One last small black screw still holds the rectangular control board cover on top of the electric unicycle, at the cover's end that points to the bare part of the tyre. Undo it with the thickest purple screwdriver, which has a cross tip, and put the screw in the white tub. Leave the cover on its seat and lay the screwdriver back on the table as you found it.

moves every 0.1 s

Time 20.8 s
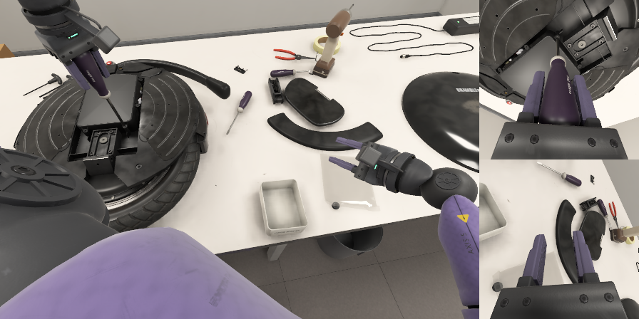C557 R548600321442544569528432567030e568574233 L433574341500600500440500420032e418519286

L500501498500540500500
L500501498500547500500
L500501498500549500500
L500501498500550500500
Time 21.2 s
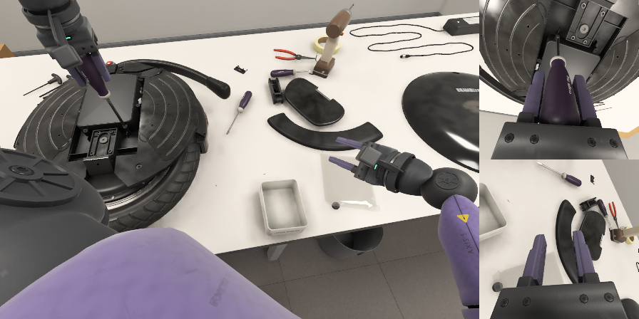C557 R548600321442544569528432567030e568574233 L433574341500600500403500474032e418520286

R501499498 L501502498500547500500
L501505498500529499500
L501507498500511499500
L501505498
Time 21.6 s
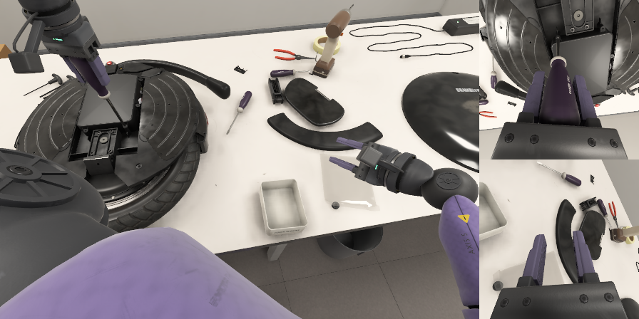C557 R549600322442543569528431567030e568574234 L432574341499600501402499518032e418520287

L501502499
L501501499
hold
hold
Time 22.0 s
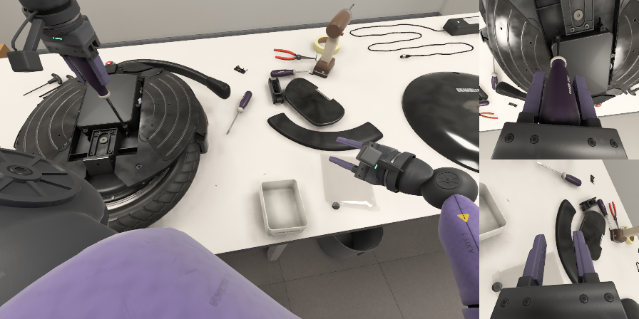C557 R549600322442544569528432567030e569574233 L433574341500600500402500518032e418520286

L501505497500496499500
L501509498500490499500
L501510498499474499500e501508504
L500510499499458499500e501507504
